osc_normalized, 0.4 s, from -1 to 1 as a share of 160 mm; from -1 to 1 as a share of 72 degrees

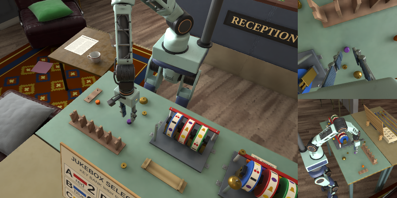R 468 -39 60, -1 0 -100, -8 -100 0, 42. Base. Camera 941 279 855, -59 -27 -76, -46 88 5

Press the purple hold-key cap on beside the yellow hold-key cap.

[0.001, 0.021, -0.167, 0.000, 0.000, 0.000, 0.39, 0.000, 0.000, 0.000]
